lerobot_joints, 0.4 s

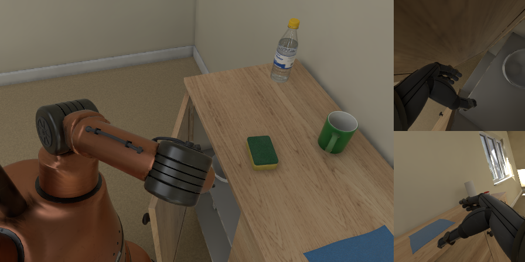R joints -12 41 -5 132 -17 -79 55, 518 1 968, 51 84 -19, 84 -44 33, 81, tips 13 -10 103, 18 89 104, 3 90 105, -11 90 102. L joints -18 75 -59 133 -53 -27 -97, 283 376 657, 46 55 -70, 66 32 68, 58, tips 13 -4 104, 17 -74 105, 4 -75 105, -11 -75 102. Torso joints 22. Camera 502 -141 1548, -30 61 -74, 88 47 3
{"right_j1.pos": -11.8, "right_j2.pos": 41.0, "right_j3.pos": -5.4, "right_j4.pos": 132.4, "right_j5.pos": -16.6, "right_j6.pos": -79.1, "right_j7.pos": 55.0, "right_grip.pos": 100, "right_thumb_x.pos": 12.5, "right_thumb_y.pos": -10.3, "right_thumb_z.pos": 103.3, "right_index_x.pos": 17.8, "right_index_y.pos": 89.0, "right_index_z.pos": 104.3, "right_middle_x.pos": 3.3, "right_middle_y.pos": 89.6, "right_middle_z.pos": 105.3, "right_ring_x.pos": -10.6, "right_ring_y.pos": 89.9, "right_ring_z.pos": 102.2, "left_j1.pos": -18.5, "left_j2.pos": 74.9, "left_j3.pos": -58.8, "left_j4.pos": 133.2, "left_j5.pos": -53.0, "left_j6.pos": -27.0, "left_j7.pos": -97.1, "left_grip.pos": 71, "left_thumb_x.pos": 12.6, "left_thumb_y.pos": -4.3, "left_thumb_z.pos": 104.4, "left_index_x.pos": 17.4, "left_index_y.pos": -74.4, "left_index_z.pos": 105.2, "left_middle_x.pos": 3.6, "left_middle_y.pos": -74.6, "left_middle_z.pos": 105.2, "left_ring_x.pos": -10.6, "left_ring_y.pos": -74.8, "left_ring_z.pos": 102.1, "t1.pos": 22.5}

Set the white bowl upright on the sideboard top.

{"right_j1.pos": -11.7, "right_j2.pos": 41.0, "right_j3.pos": -5.4, "right_j4.pos": 132.4, "right_j5.pos": -16.7, "right_j6.pos": -79.2, "right_j7.pos": 55.0, "right_grip.pos": 100, "right_thumb_x.pos": 12.5, "right_thumb_y.pos": -10.3, "right_thumb_z.pos": 103.3, "right_index_x.pos": 17.8, "right_index_y.pos": 89.0, "right_index_z.pos": 104.3, "right_middle_x.pos": 3.3, "right_middle_y.pos": 89.6, "right_middle_z.pos": 105.3, "right_ring_x.pos": -10.6, "right_ring_y.pos": 89.9, "right_ring_z.pos": 102.2, "left_j1.pos": -10.7, "left_j2.pos": 91.0, "left_j3.pos": -61.6, "left_j4.pos": 122.4, "left_j5.pos": -45.3, "left_j6.pos": -24.0, "left_j7.pos": -98.9, "left_grip.pos": 72, "left_thumb_x.pos": 12.8, "left_thumb_y.pos": -3.9, "left_thumb_z.pos": 104.3, "left_index_x.pos": 17.4, "left_index_y.pos": -74.6, "left_index_z.pos": 105.2, "left_middle_x.pos": 3.7, "left_middle_y.pos": -74.8, "left_middle_z.pos": 105.2, "left_ring_x.pos": -10.5, "left_ring_y.pos": -74.6, "left_ring_z.pos": 102.0, "t1.pos": 22.5}
